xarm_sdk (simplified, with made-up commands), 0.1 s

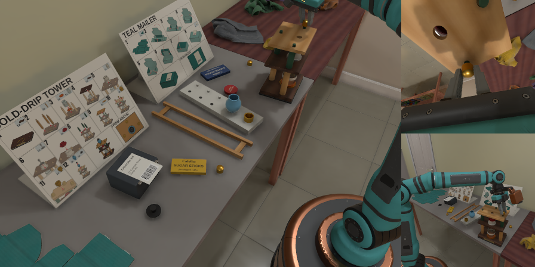R 570 -409 270, -6 -33 -94, 99 -17 0, 23. Camera 210 736 821, 42 -55 -72, -80 -60 0
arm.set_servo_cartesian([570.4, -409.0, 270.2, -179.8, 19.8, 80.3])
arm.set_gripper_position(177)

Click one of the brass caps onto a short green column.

arm.set_servo_cartesian([570.3, -408.4, 264.2, -179.7, 19.8, 80.3])
arm.set_gripper_position(3)
